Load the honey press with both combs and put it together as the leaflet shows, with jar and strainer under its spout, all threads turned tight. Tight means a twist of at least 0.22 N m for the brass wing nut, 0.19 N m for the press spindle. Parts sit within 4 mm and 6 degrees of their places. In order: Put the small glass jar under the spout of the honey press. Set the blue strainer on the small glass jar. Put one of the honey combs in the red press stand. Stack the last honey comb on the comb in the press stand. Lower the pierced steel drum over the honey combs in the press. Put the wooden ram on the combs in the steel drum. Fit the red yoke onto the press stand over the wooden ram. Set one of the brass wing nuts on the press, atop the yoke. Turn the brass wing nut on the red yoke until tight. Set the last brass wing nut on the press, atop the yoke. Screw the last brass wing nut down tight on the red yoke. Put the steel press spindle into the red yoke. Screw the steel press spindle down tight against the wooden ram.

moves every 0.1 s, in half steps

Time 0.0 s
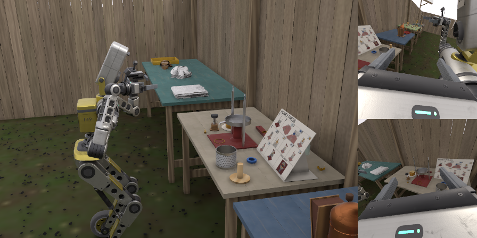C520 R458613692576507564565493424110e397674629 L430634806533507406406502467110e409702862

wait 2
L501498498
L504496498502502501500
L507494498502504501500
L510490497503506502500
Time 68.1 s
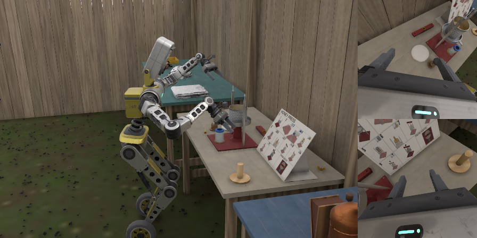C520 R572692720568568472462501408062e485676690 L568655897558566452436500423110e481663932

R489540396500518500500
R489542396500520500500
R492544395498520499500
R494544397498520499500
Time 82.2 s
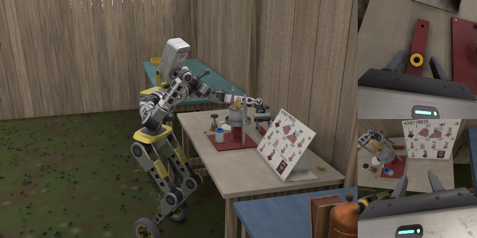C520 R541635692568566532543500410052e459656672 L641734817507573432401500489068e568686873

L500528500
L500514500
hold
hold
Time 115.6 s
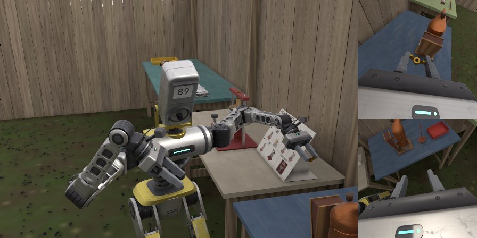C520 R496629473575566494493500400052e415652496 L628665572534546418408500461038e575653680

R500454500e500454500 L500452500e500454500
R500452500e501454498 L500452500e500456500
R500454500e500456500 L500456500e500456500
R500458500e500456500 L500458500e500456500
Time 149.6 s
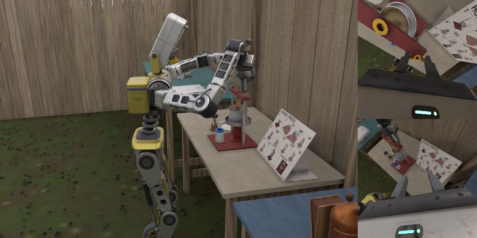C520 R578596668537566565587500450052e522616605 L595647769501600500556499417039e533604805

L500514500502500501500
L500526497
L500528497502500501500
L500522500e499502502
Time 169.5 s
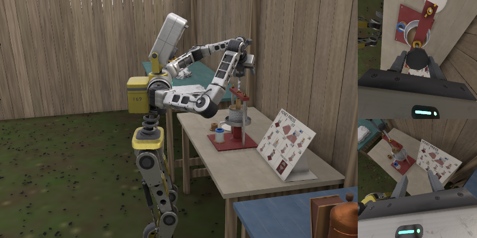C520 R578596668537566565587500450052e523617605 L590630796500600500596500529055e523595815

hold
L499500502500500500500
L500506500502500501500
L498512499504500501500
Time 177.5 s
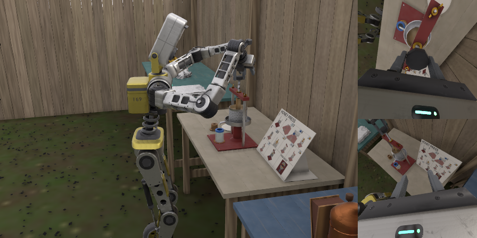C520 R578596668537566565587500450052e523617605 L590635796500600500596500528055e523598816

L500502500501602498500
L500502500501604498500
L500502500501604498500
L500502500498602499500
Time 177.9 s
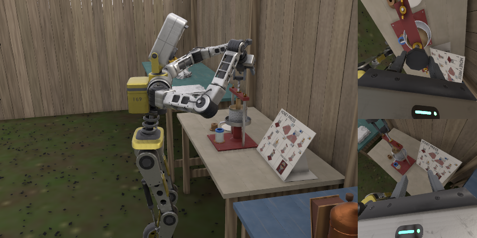C520 R578596668537566565587500450052e523617605 L590635796500600501588501452055e523599816

L500502500498602499500
L500502500500604497500
L500502500500604497500
L500502500498604499500
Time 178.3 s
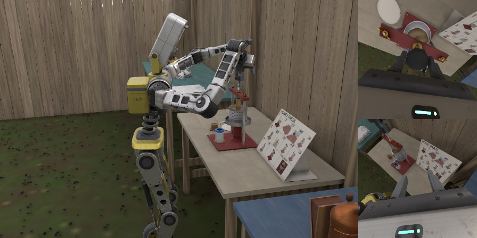C520 R578596668537566565587500450052e523617605 L590635796500600501528501404055e524600817

L500502500500602500500e500498500
L500502500500602500500
L500502500500604500500
L500502500500604500500
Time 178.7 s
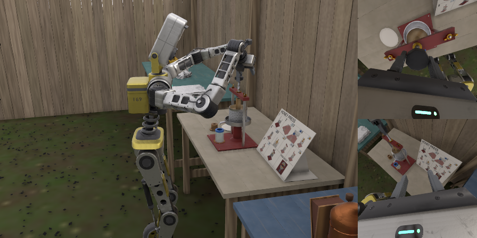C520 R578596668537566565587500450052e523617605 L590636796500600500452500412055e524600817

L500502500500602500500
L500502500498602499500
L500502500498604499500
L502502501501604498500
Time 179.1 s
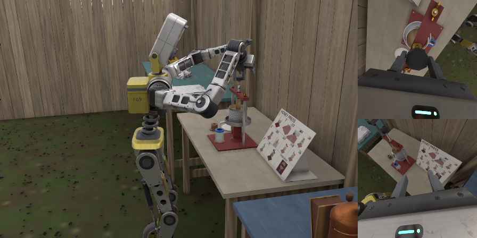C520 R578596668537566565587500450052e523617605 L590636796500600499404500472055e524602817

L502502501501604498500
L502502501501602498500
L502502501501602498500e500498500
L502502501500604497500
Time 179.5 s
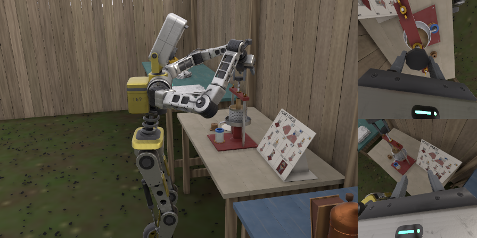C520 R578596668537566565587500450052e523617605 L590636796499600500412499548055e524602817

L502502501500604497500
L502502501500604497500
L502502501498604499500
L502502501498602499500
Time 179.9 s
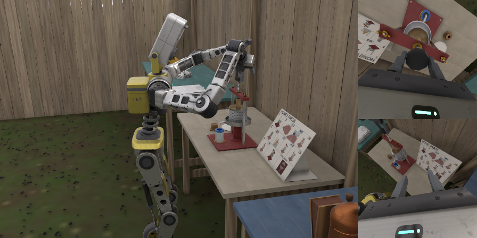C520 R578596668537566565587500450052e523617605 L590636796499600500472499596055e525603816

L502502501498594499500
L502500501498560499500
hold
hold
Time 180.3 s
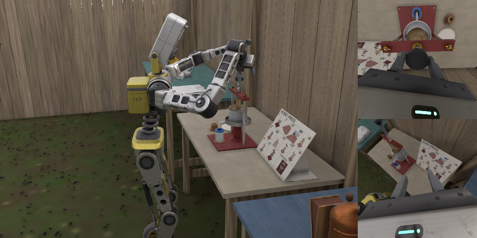C520 R578596668537566565587500450052e523617605 L590637796499600500508500600055e525603817

L502500501498500499500
hold
L502500501498500499511
hold
L500500500
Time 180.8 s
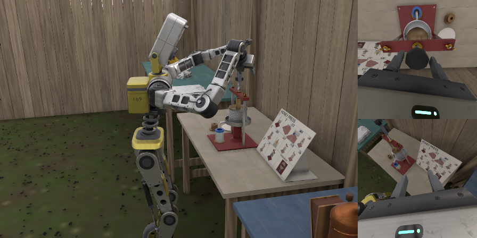C520 R578596668537566565587500450052e523617605 L590637796500600500509500600066e525603817

hold
L498500499500492500500
L500500500500452500500e497492500
L500498500499412502500
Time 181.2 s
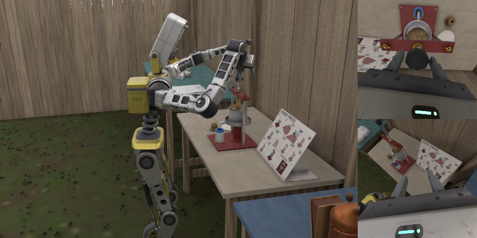C520 R578596668537566565587500450052e523617605 L590637796500600500493500600066e524603817

L500498500499394502500
L500500500499392502500
L500500500500390500500
L500500500500390500500
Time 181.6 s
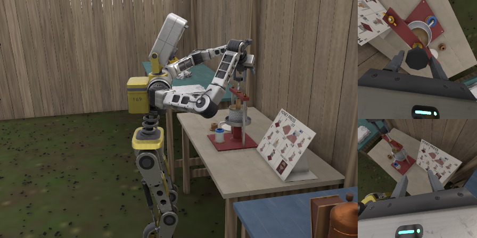C520 R578596668537566565587500450052e523617605 L590636796500600499422500563066e524602817

L500500500500390500500
L500500500499390502500
L500500500499392502500
L500500500500392500500e497490500
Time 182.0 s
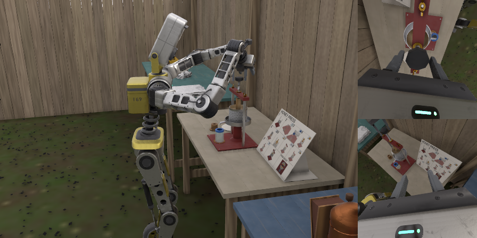C520 R578596668537566565587500450052e523617605 L590636796500600499401500485066e524602817

L500500500500390500500
L500498500500390500500
L500500500499392502500
L500500500500392500500
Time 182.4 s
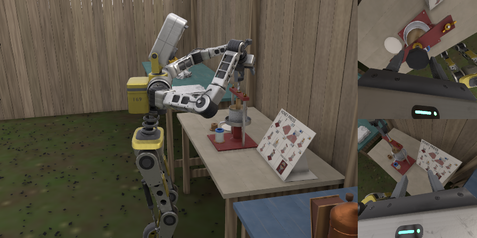C520 R578596668537566565587500450052e523617605 L590636796500600500445500417066e524601817

L500500500500390500500
L500500500500390500500
L500500500499390502500
L500500500499390502500
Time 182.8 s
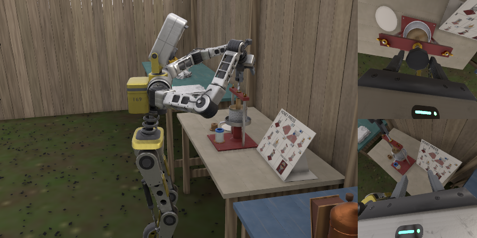C520 R578596668537566565587500450052e523617605 L590636796500600500525500403066e523601817

L500500500500392500500e498490499
L500500500500392500500
L500500500500390500500
L500500500499390502500
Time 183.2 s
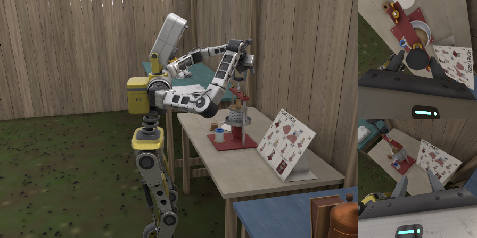C520 R578596668537566565587500450052e523617605 L590636796500600501588500453066e523599817

L500500500499390502500
L500500500500392500500
L500500500500392500500
L500500500499396502500
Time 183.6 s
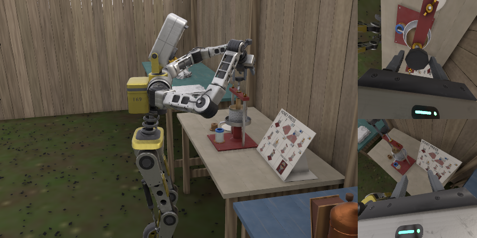C520 R578596668537566565587500450052e523617605 L590636796500600500594500534066e523599817

L500500500499428502500
L500500500500466500500
L500500500500488500500
hold
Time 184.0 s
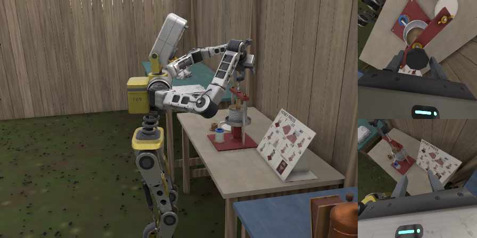C520 R578596668537566565587500450052e523617605 L590636796500600500577500564066e523599817

hold
L500500500500500500460
L500500500500500500460
L500500500500500500460
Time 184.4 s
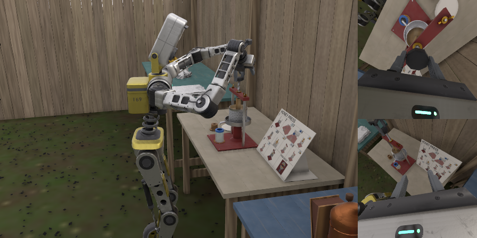C520 R578596668537566565587500450052e523617605 L590636796499600500577501564055e523599817

L500500500500500500490
L500500500500508500490
L500500500500544500490e498494499
L502502501501582498500
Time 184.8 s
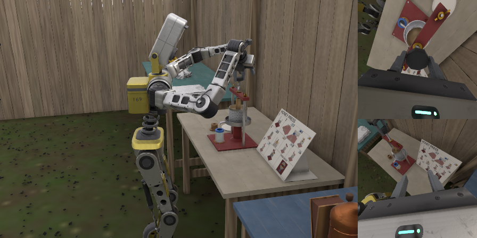C520 R578596668537566565587500450052e523617605 L590636796499600500589501545055e523598816

L502502501501598498500
L500502500501602498500
L500502500501604498500
L500502500500604497500
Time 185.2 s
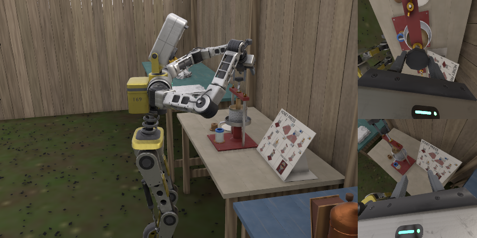C520 R578596668537566565587500450052e523617605 L590637796499600500595501469055e523599816

L500502500500602497500
L500502500500602497500
L500502500500604497500
L500502500498604499500
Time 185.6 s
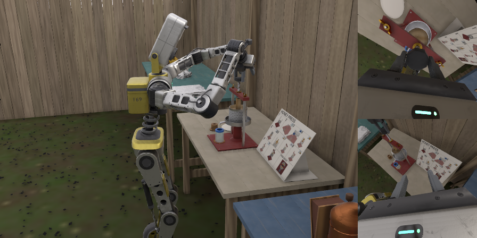C520 R578596668537566565587500450052e523617605 L590637796500600501546501411055e524600817

L500502500498602499500
L500502500498602499500e498498503
L500502500498604499500
L500502500498604499500
